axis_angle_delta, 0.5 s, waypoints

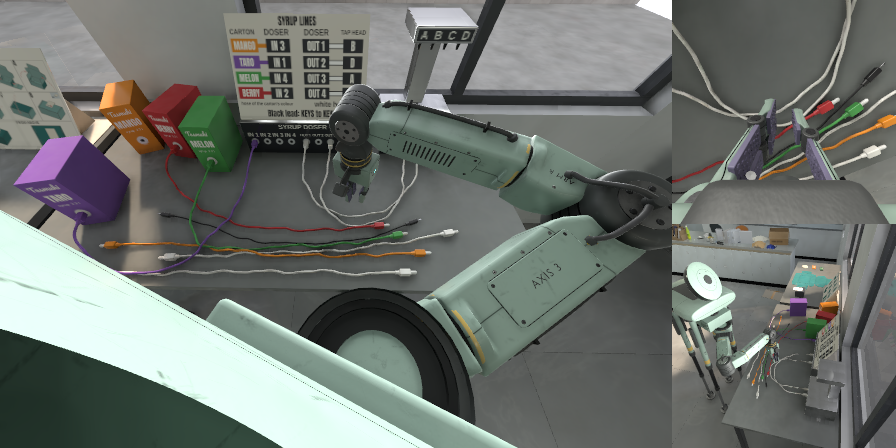R 595 137 97, 19 -1 -98, -8 -100 0, 20. Base. Head 24 57. Camera 220 28 548, 50 22 -84, 41 -91 0

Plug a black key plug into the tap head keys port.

position: 3.5 -15.9 -3.1; rotation: 0.01 0.06 -1.00 35.1
base: 0.0 0.0 0.0
head: 0.1 -0.1
